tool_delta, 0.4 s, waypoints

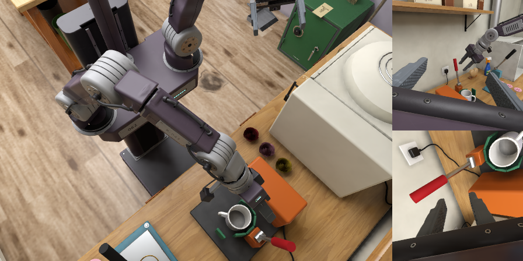R 179 707 102, 52 79 -33, -45 58 68, 43. L 227 520 558, -3 7 -100, -97 23 4, 110. Camera 1029, 0 90 43, 100 -1 0

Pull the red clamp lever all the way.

R500471517506526414500 L500500500500500500500
